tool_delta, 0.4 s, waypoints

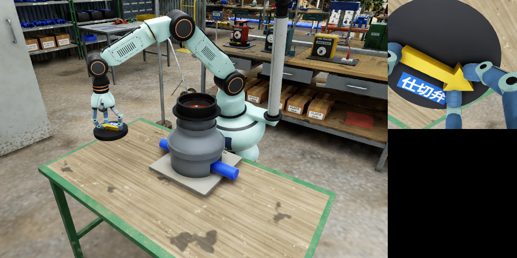R -360 532 978, -1 100 0, -96 -1 27, 52, tips 0 -64 146, 16 11 147, -15 11 146. Base. Camera 732, 0 49 87, 100 -1 0

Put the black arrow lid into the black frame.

R472403387502500515486t500538496i468479475m531479474 B500500500
